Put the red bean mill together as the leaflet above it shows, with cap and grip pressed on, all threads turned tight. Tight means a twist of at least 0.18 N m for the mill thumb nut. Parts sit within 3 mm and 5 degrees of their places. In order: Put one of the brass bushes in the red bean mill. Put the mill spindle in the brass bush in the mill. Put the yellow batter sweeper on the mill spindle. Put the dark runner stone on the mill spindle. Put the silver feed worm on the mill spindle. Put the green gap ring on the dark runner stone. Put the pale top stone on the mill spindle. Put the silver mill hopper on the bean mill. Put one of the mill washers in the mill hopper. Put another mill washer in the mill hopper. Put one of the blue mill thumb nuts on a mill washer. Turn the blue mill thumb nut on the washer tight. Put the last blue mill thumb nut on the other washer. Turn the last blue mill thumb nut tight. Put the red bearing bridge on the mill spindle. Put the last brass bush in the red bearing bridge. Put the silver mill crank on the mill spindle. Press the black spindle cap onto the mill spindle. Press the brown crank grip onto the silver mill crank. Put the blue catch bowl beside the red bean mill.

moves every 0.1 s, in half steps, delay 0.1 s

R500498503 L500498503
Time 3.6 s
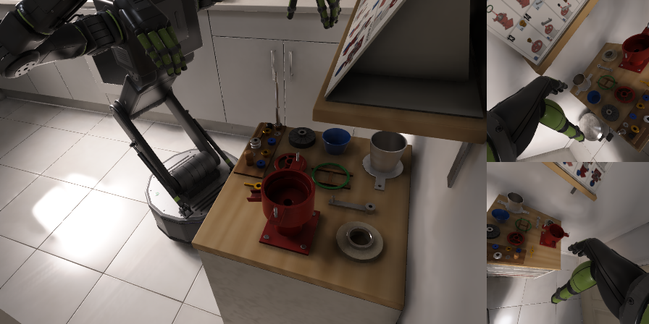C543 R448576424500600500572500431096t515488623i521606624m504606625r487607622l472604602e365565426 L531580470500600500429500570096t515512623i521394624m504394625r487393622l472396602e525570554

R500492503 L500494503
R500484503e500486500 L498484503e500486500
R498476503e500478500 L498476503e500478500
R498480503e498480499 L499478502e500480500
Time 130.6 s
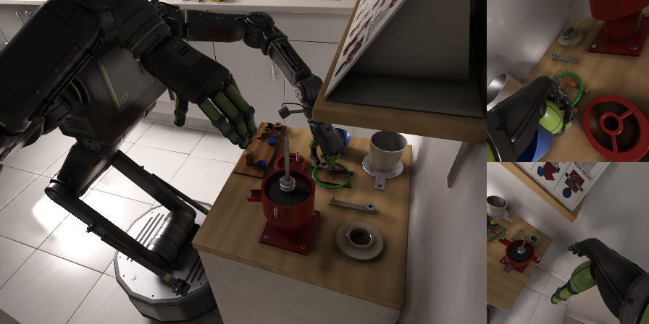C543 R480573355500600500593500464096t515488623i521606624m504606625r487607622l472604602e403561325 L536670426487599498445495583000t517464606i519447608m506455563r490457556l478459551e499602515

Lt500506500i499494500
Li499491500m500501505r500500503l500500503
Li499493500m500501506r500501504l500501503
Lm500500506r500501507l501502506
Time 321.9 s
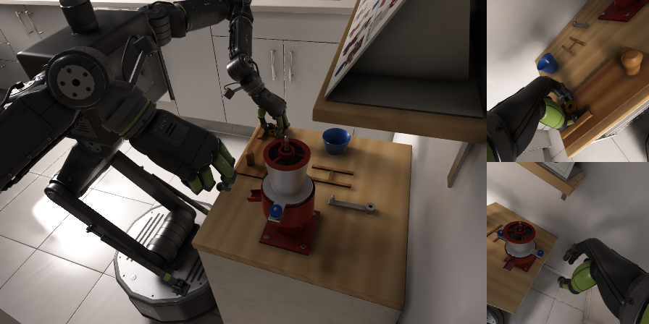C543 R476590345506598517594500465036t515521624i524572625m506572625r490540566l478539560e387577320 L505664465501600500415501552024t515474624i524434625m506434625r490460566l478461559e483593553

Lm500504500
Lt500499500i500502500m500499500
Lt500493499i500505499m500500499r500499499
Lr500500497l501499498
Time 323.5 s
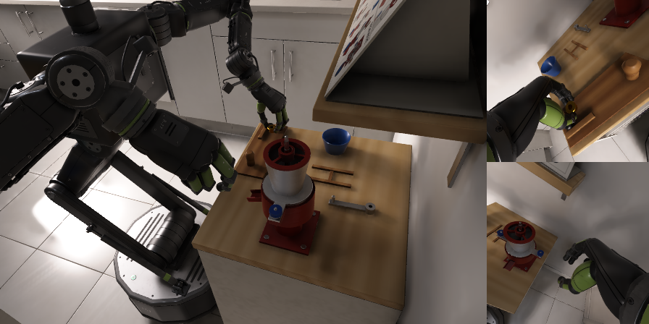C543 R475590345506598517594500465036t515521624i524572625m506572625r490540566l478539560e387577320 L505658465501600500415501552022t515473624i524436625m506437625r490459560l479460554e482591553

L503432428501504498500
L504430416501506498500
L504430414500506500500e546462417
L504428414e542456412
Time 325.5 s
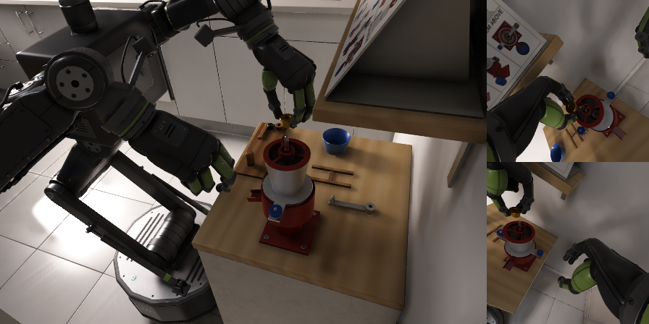C543 R475590345506598517594500465036t515521624i524572625m506572625r490540566l478539560e386577320 L510589378502600500424501565021t516473624i524436625m506437625r490459559l479460554e492558471

L502518501
L500506503m500503499
hold
hold
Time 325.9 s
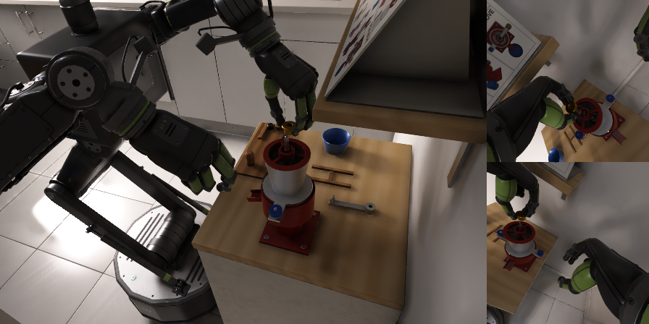C543 R476590345506598517594500465036t515521624i524572625m506572625r490540566l478539560e387577320 L510592376502600499424502565021t515473624i524436626m506437625r490458558l478459552e491559470

hold
hold
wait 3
L498496506
hold
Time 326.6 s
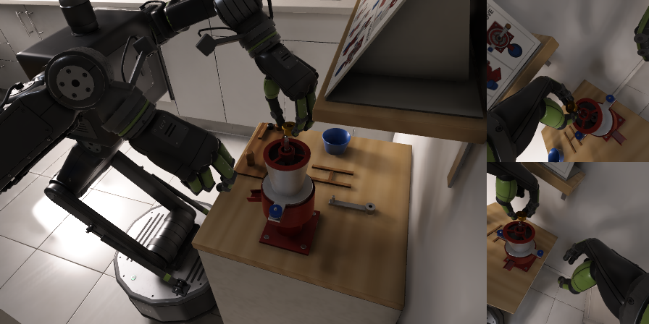C543 R475590345506598517594500465036t515521624i524572625m506572625r490540566l478539560e387577320 L510592376502600499424502565021t515473624i524436626m507437625r490458558l478459552e491559469

hold
hold
L492504507501500498500
L486512509502500497500
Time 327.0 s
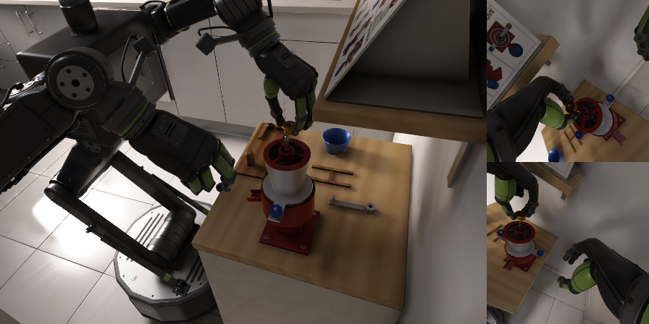C543 R475590345506598517594500465036t515521624i524572625m506572625r490540566l478539560e387577320 L510592377502600499424502565021t515473624i524436626m507437625r490458558l478459552e491559470

L490518507501500496500
L496522505
L498530503500500500500
L496536502
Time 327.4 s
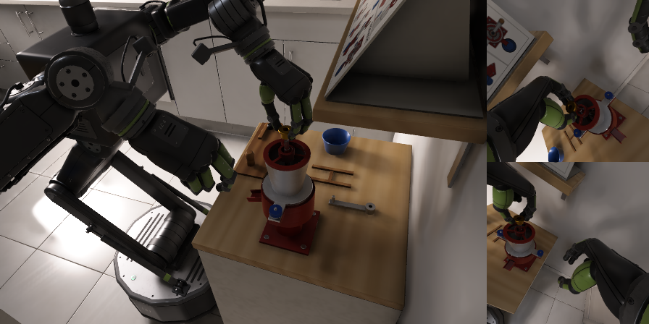C543 R475590345506598517594500465036t515521624i524572625m506572625r490540566l478539560e387577320 L509596377505600500424504565021t515473624i524436626m507437625r490458558l478459552e492560471

L498532503
L498524503
L498514503
hold
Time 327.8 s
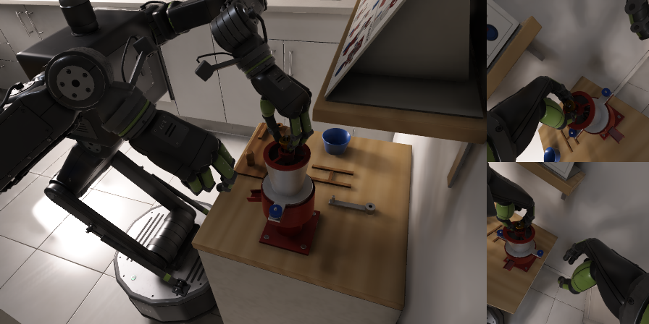C543 R475590345506598517594500465036t515521624i524572625m506572625r490540566l478539560e387577320 L508603378504600500424503565018t515471624i523438625m507438625r490458558l478459552e494564471

hold
Lt501496499
Lt500499500i500501500m500501500
Lt500501500i500499500m500499500
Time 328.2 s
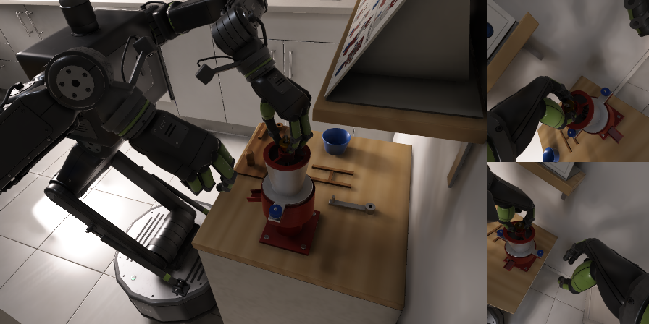C543 R475590345506598517594500465036t515521624i524572625m506572625r490540566l478539560e387577320 L508604377504600500424503565018t515471624i523438625m507438625r490458558l478459552e494564471

Lt500503500i500497500m500496500
Lt500505500i500495500m500494500
hold
Lt500501500m500498500
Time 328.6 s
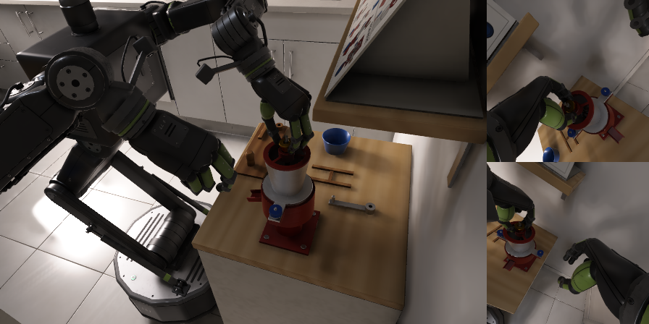C543 R475590345506598517594500465036t515521624i524572625m506572625r490540566l478539560e387577320 L508604377504600500424503565024t515474624i524434626m507434625r490458558l478459552e494564471

Li500497500m500498500r500500502l500500502
Lt500500501m500498500r500500503l500501504
L499496502r500500504
L499494502t500501500r500500503l501502503
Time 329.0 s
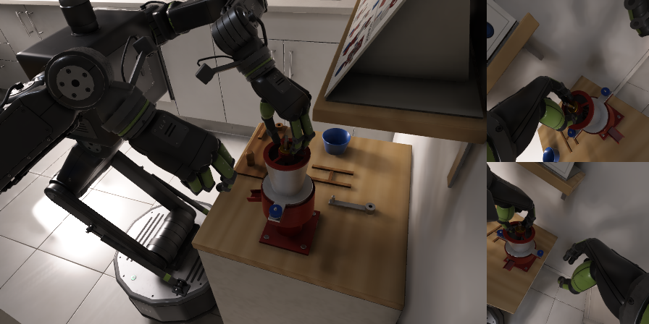C543 R475590345506598517594500465036t515521624i524572625m506572625r490540566l478539560e387577320 L508604378504600500424503565030t515475624i524430626m507431625r490458559l478459554e494564471

Ll501501503
Lt500501500r500500502l501501503
Ll500500502
Lr500500502
L499494504r500501501l500500501
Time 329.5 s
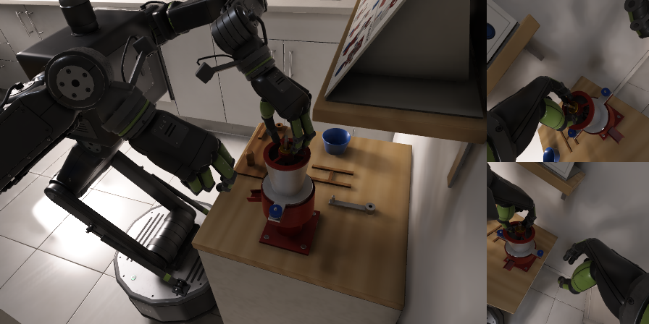C543 R475590345506598517594500465036t515521624i524572625m506572625r490540566l478539560e387577320 L508603377504600500424503565032t515477624i524430626m507430625r490458564l479461559e494564471

L499472504
L499448504r500501501
L499444504500502500500e488470496
L501456508500506500500r500501501
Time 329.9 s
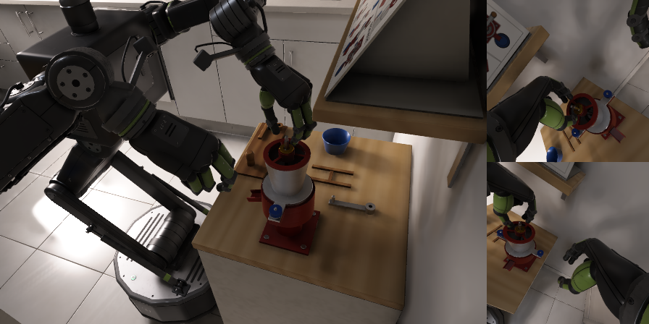C543 R475590345506598517594500465036t515521624i524572625m506572625r490540566l478539560e387577320 L509596378504600500424503565032t515477625i524430626m507430625r490459565l479461560e493562471

L511486518500512500500
L526516529499516502500
L542542541500522503500
L553556549500530503500
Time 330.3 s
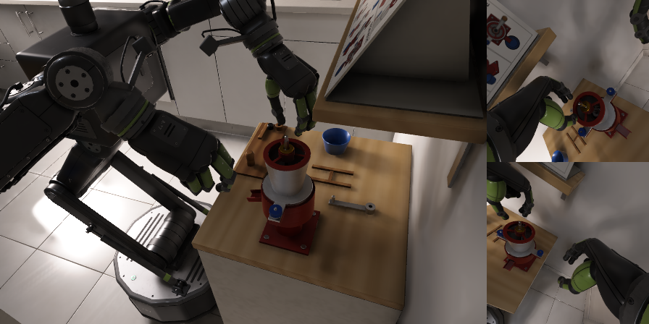C543 R475590345506598517594500465036t515521624i524572625m506572625r490540566l478539560e387577320 L512596381504600500431503573032t515477625i524430626m507430625r490460566l479461560e494561475

L557564551500534503500
L555566550500534503500
L550570547502534501500
L545574543500534500500e512554538
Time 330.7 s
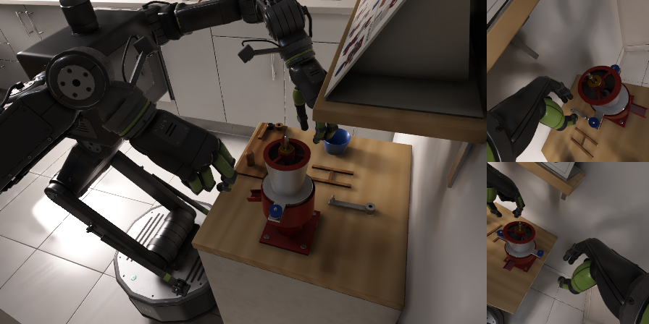C543 R476590345506598517594500465036t515521624i524572625m506572625r490540566l478539560e386577320 L525610392501600500451501587032t515477625i524430626m507430625r490460566l479461560e500573487

L541576539500536500500
L539576541500536500500
L539574541502536501500
L537572537502534501500
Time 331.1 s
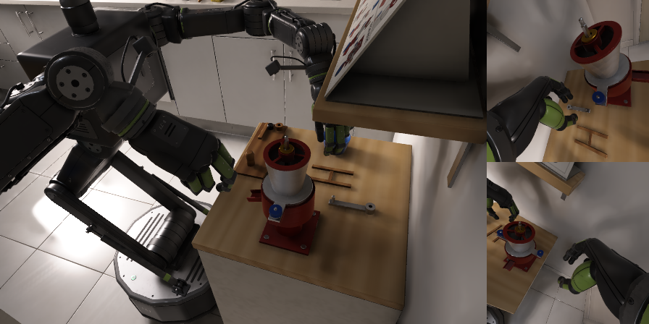C543 R475590345506598517594500465036t515521624i524572625m506572625r490540566l478539560e386577320 L534626400501600500475500597032t515477625i524430626m507430625r490460566l479461560e502585494

L530558530500526500500
L520540520500518500500
L511518513500510500500
L502504507500506500500
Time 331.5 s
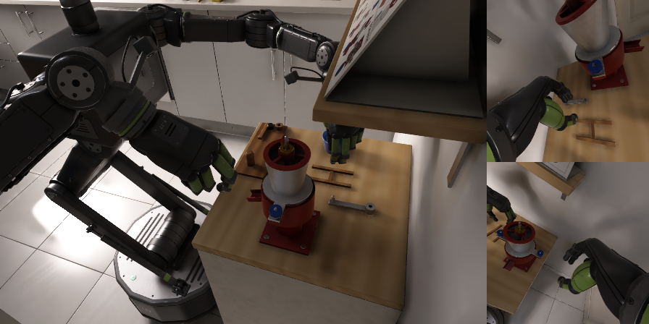C543 R476590345506598517594500465036t515521624i524572625m506572625r490540566l478539560e386577320 L540638405500600500492500600032t515477625i524430626m507430625r490460566l479461560e502594494

hold
L499498502
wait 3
Lt500501500i500498500
Lt500508502i499489502m499507496
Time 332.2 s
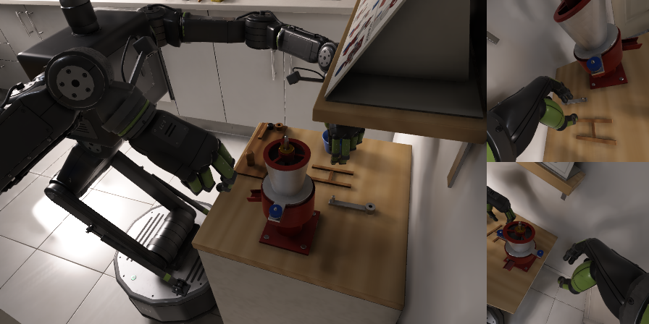C543 R475590345506598517594500465036t515521624i524572625m506572625r490540566l478539560e386577320 L540638405500600500494500600032t515477625i524430626m507430625r490460566l479461560e502595493

Lt500521501i496477501m498519479
Lt500529499i494472499m499525461
Lt500526497i494476496m501517459
Lt500516497i495487497m501505476
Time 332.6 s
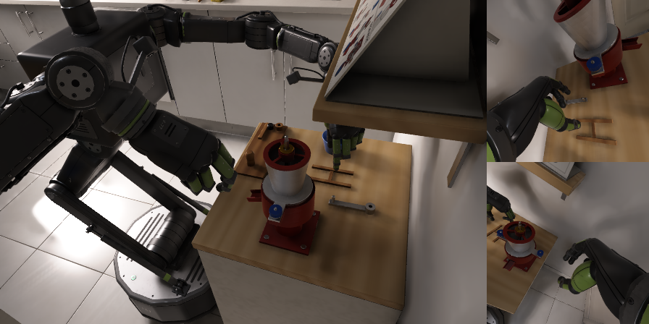C543 R475590345506598517594500465036t515521624i524572625m506572625r490540566l478539560e386577320 L540638405500600500494500600052t515496626i520407627m505450603r490460566l479461560e502594493

Lm501502491
Lm500500495
hold
hold
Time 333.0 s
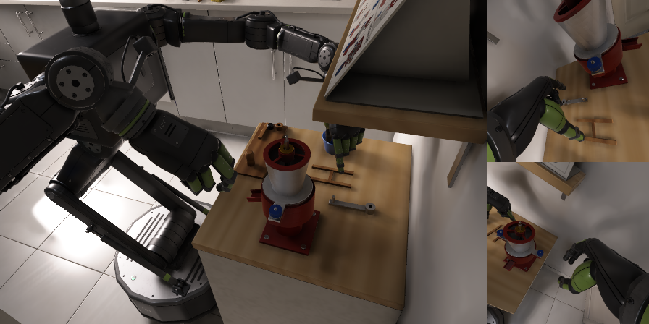C543 R475590345506598517594500465036t515521624i524572625m506572625r490540566l478539560e386577320 L540638405500600500494500600071t515512623i515395624m506457577r490460566l479461560e502594493

L499498504 B500500499
L500498510500498500500 B500500497
L503498517500496500500 B500500494
L505498524500496500500 B501499491
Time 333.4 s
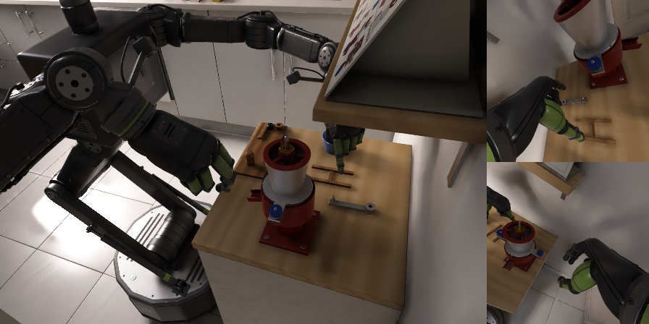C543 R475590345506598517593500464036t515521624i524572625m506572625r490540566l478539560e386577320 L540638405500600500494500600071t515512623i515394624m506456575r490460566l479461560e502595494

L506498529500496500500 B501499488
L507498535500494500500e502492531 B501499486
L507498538500492500500 B500500484
L510494544498492499500 B500499482
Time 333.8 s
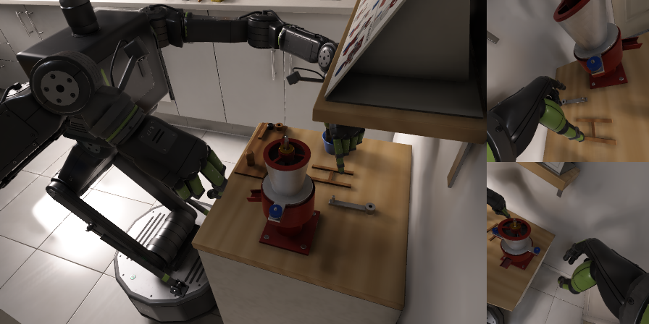C543 R472590342507598517592501461036t515521624i524572625m506572625r490540566l478539560e382577320 L540638405500600501494499600071t515512623i515394624m506456575r490460566l479461560e504594495

L509500549500492500500 B501499480
L511498550500492500500 B501499479
L512498548500492500500 B501499478
L514498552500490500500 B501499477
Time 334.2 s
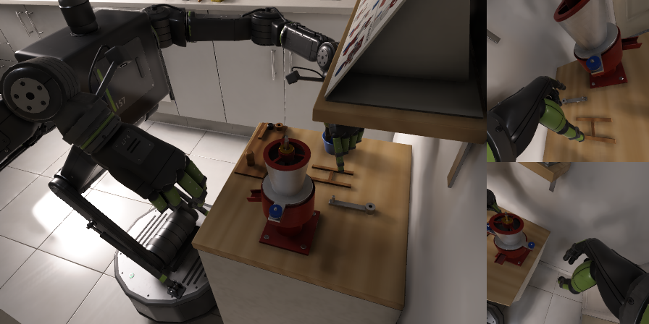C543 R465590337508598517590500456036t515521624i524572625m506572625r490540566l478539560e374577320 L540638406500600500493500600071t515512623i515394624m506456575r490460566l479461560e507594497

L513496554500490500500 B501499476
L513498557500490500500 B501499476
L512498555500490500500 B501499477
L512498551500492500500 B501499478
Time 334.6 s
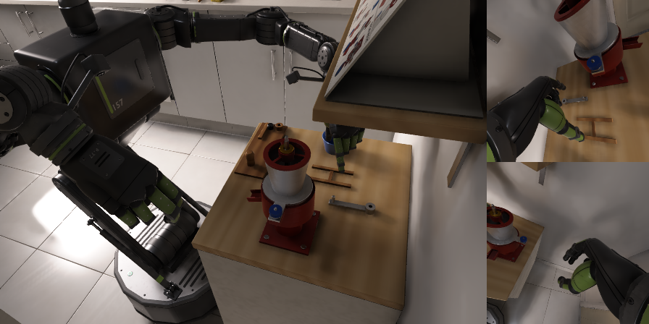C543 R457590332509598516587500450036t515521624i524572625m506572625r490540566l478539560e365577321 L540638406500600500493500600071t515512623i515394624m506456575r490460566l479461560e510594499

L512498548500492500500 B501499478
L510498547500492500500e496492539 B501499480
L510498544500492500500 B501499481
L509498539500494500500 B500499483
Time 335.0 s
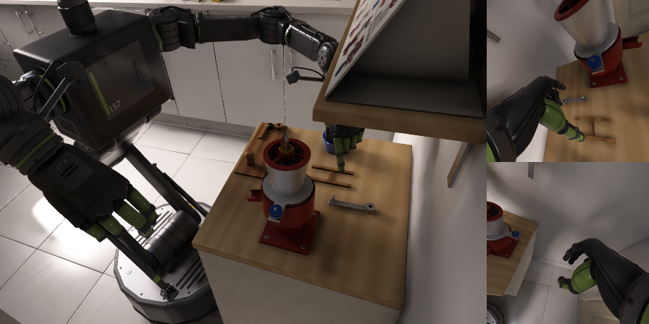C543 R449590327510598516583500444036t515521624i524572625m506572625r490540566l478539560e357577323 L540638406501600500493500600071t515512623i515394624m506456575r490460566l479461560e512594500

L506498532500494500500 B500499485
L504498528500494500500 B501499488
L503498522 B501500491
L505500516502498501500 B500500493
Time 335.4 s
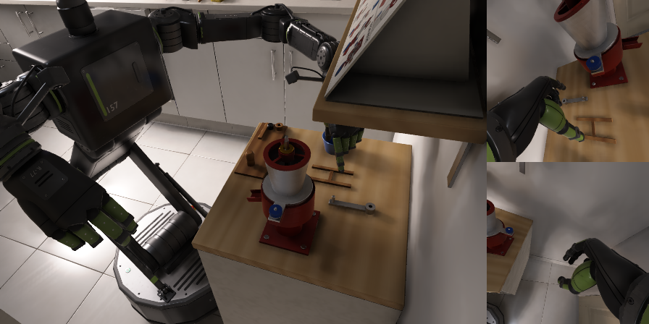C543 R443590325511598515581500441036t515521624i524572625m506572625r490540566l478539560e351577324 L540638406501600500493500600071t515512623i515394624m506456575r490460566l479461560e513593501

L503498512 B500500496
hold
hold
hold
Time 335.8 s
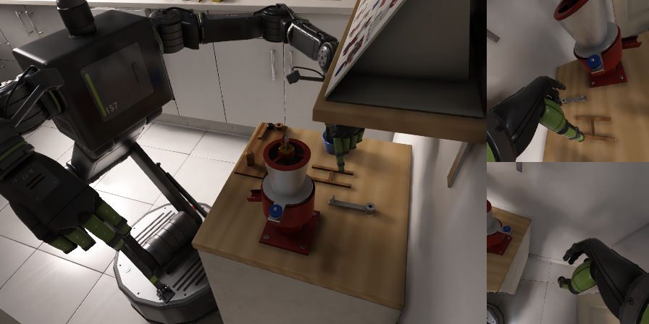C543 R442590324511598515580500440036t515521624i524572625m506572625r490540566l478539560e349577325 L540638406500600501493499600071t515512623i515394624m506456575r490460566l479461560e514593501

L499498502
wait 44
L502506497498504499500t500496501i500504501
L507514490500506497500t500485501i500518499
L510522483499510494500t500484499i500517497
L513528479499514494500t500487496i500514491
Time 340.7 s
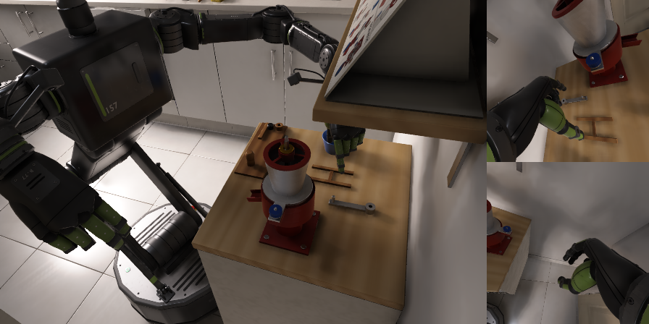C543 R442590324511598515580500440036t515521624i524572625m506572625r490540566l478539560e349577325 L541640405501600500496500600062t515506624i515402625m506456575r490460566l479461560e514594500

L514534478498516493500t500490489i501512484
L516536475498516493500t501489484i501511487
L514538473498518493500t501490487i501510493
L516538475497518490500t501488493i501509499
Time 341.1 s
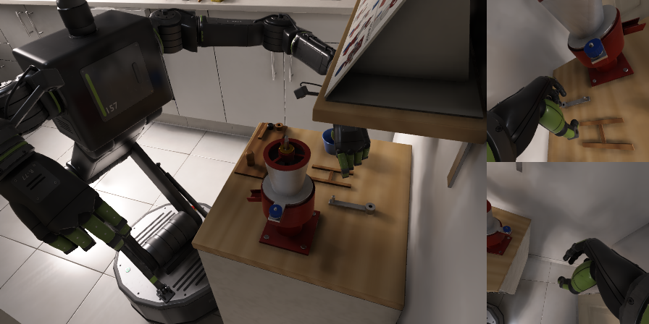C543 R442590324511598515580500440036t515521624i524572625m506572625r490540566l478539560e349577325 L545647400505600499507501600034t516488614i516423609m506456575r490460566l479461560e514598493

L516538475497518490500t501490498i501505500
L517536473498518493500t501496499i501504500
L517536473498518493500
L516536475496518492500t500501500
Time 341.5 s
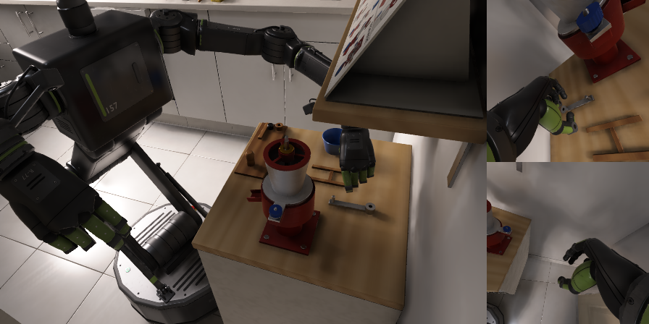C543 R442590324511598515580500440036t515521624i524572625m506572625r490540566l478539560e349577325 L549655394510599496520502598018t517476607i517430608m506456575r490460566l479461560e513603484

L514534478495516494500t500499500
L512528484496512495500t500501500i500501500
L508518489498510496500t500498499i500503499m500500498r500500499l500500499
L506512492i500501499m501500500r499500500l501500500
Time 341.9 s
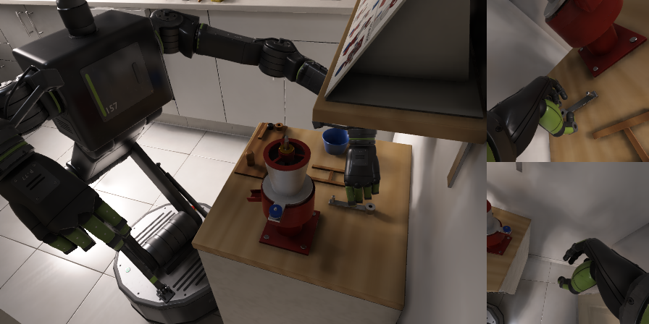C543 R442590324511598515580500440036t515521624i524572625m506572625r490540566l478539560e349577325 L552663388514599492532504595018t517477607i518432608m506456574r490460566l479461560e511607474

L502506497498502499500t500496499i500503499m500500498r500500499l500500498
Lt500499500i499498500m500500501r500500501l500500501
hold
Lt500500501i500498501l500500501
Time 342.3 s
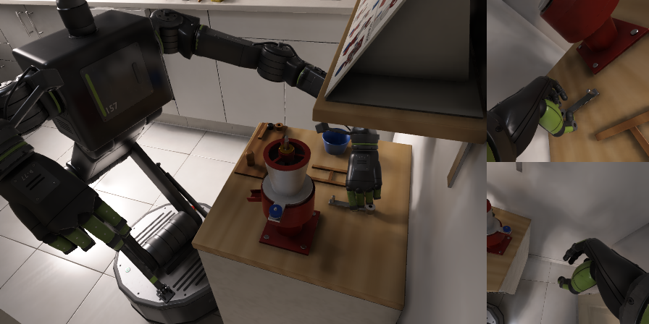C543 R442590324511598515580500440036t515521624i524572625m506572625r490540566l478539560e349577325 L553665387514599491535504594014t517474606i517434607m506456573r490460565l479461559e510608471

hold
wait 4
L500498500
L498498499
hold
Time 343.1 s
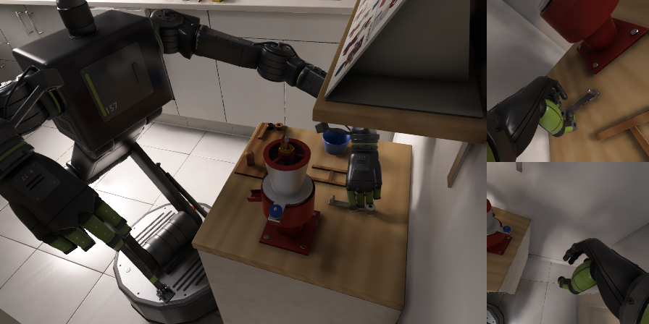C543 R442590324511598515580500440036t515521624i524572625m506572625r490540566l478539560e349577325 L553665387515598491534504594015t517474607i517432608m506456574r490460566l478461560e510608471

hold
hold
L497512500
L497526498
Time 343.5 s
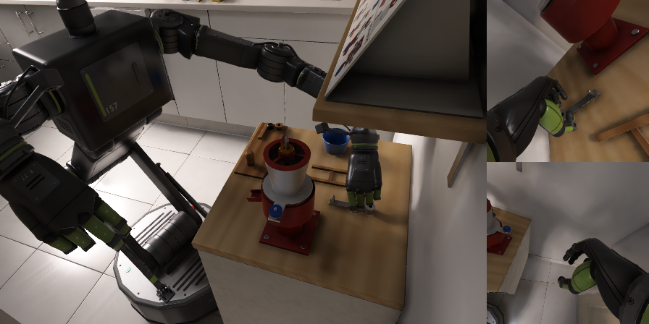C543 R442590324511598515580500440036t515521624i524572625m506572625r490540566l478539560e349577325 L553665387515598490534504594015t517474607i517432608m506456574r490460566l478461560e510608470

L497532498
L498526499
L499514502
hold
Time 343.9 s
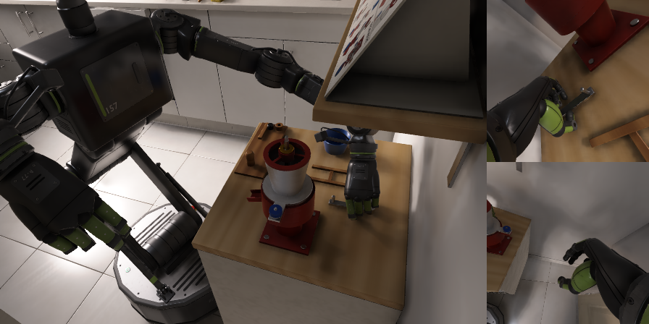C543 R442590324511598515580500440036t515521624i524572625m506572625r490540566l478539560e349577325 L552672386514599490534504594015t517474607i517432608m506456574r490460566l478461560e509611468

hold
Lt500495500i500505500
hold
Lt500498500i500505500
Lt500502500i501505500
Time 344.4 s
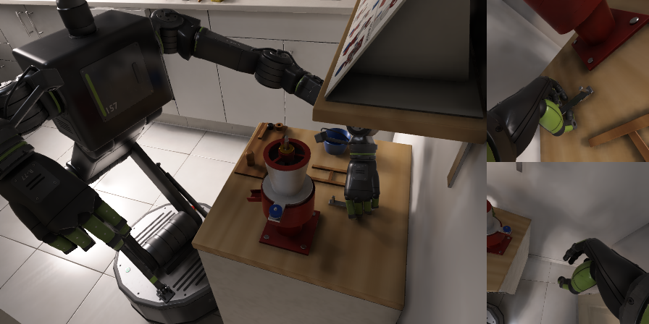C543 R442590324511598515580500440036t515521624i524572625m506572625r490540566l478539560e349577325 L552672386514598490534504594010t517471607i517435608m506456574r490460566l478461560e508611468

Li501505500
Li501505500
Li500505500
Li500501500
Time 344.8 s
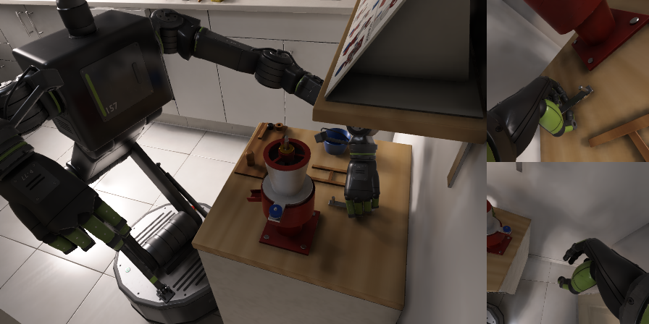C543 R442590324511598515580500440036t515521624i524572625m506572625r490540566l478539560e349577325 L552672386514598490534504594009t517473607i519441608m506456574r490460566l478461560e508611468

Lt500497499i500502499m500500499r500500499l501500499
Lt501493498i501505497m500500497r500500497l501500497
Lt501492498
Li501506497m500500497r500500497l501500497
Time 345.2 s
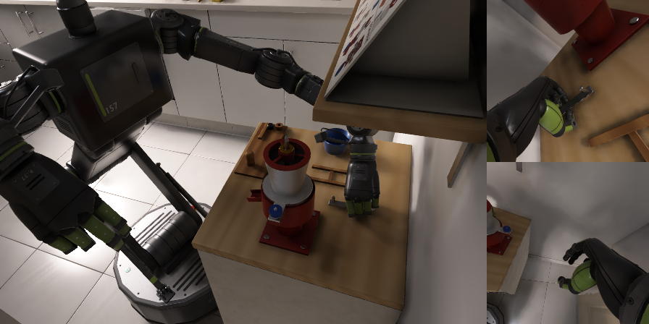C543 R442590324511598515580500440036t515521624i524572625m506572625r490540566l478539560e349577325 L552672386514598491534504594006t517471606i519443608m506456573r490460565l479461559e508611468

Lm500500497r500500497l501500497
L499500502i501508496m500500497r500500497
Lt500495497m500500497r500500497l500500498
L499498502m500500497r500500497l500500498
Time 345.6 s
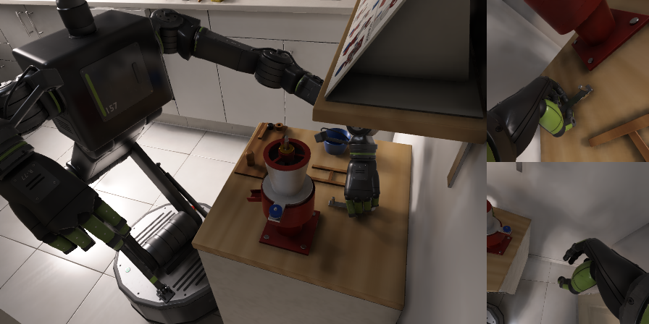C543 R442590324511598515580500440036t515521624i524572625m506572625r490540566l478539560e349577325 L552672386515598490534504594004t518468607i518442608m506456569r490460561l479461555e508611467

L498486503m500500497l500500498
L498470503m500500497r500499498l500499498
L499460502498494499500e512478521
L497454500498486499500m500499498
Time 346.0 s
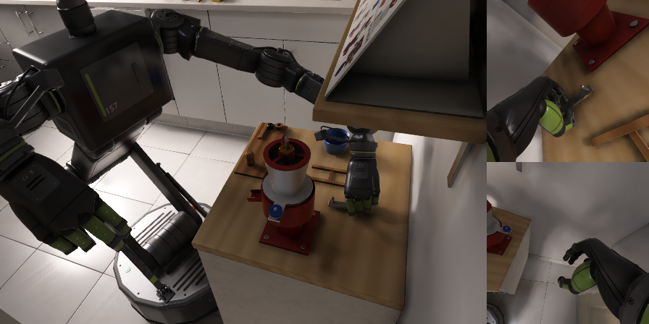C543 R442590324511598515580501440036t515521624i524572625m506572625r490540566l478539560e349577325 L552669386515599491534504594004t518468607i518442609m506456565r491460558l479461552e509610469

L496446502500474500500m500499498r499499499l500499499
L489438502500466500500
L483434503497462500500
L480434500499460502500r500498499l500499499
